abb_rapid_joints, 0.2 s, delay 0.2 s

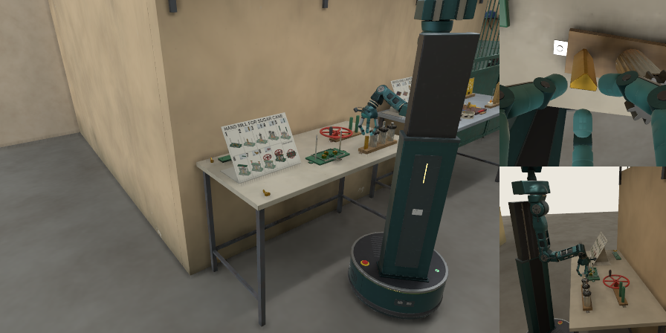R joints -35 -4 114 40 -99 110, 270 215 126, 0 -1 -100, 42 -91 0, 32, tips 0 -24 152, 21 12 153, -21 12 153. Torso joints 813. Base. Camera -1749 505 797, 89 19 -41, 19 -98 -3
MoveAbsJ [-34.7,-4.3,113.6,39.7,-98.8,110.0], vmax, fine, tool0;
g_MoveTo 32.2;
Set_thumb [0.0,-24.5,152.3];
Set_index [21.3,12.3,152.6];
Set_middle [-20.8,12.0,152.8];
Set_torso [812.5];
Set_base [0.0,0.0,0.0];

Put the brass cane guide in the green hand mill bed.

MoveAbsJ [-34.2,-4.8,107.7,39.6,-93.8,105.4], vmax, fine, tool0;
Set_thumb [0.0,-24.3,152.3];
Set_index [21.4,12.1,151.9];
Set_middle [-21.4,12.4,153.2];
Set_base [0.3,0.0,0.0];
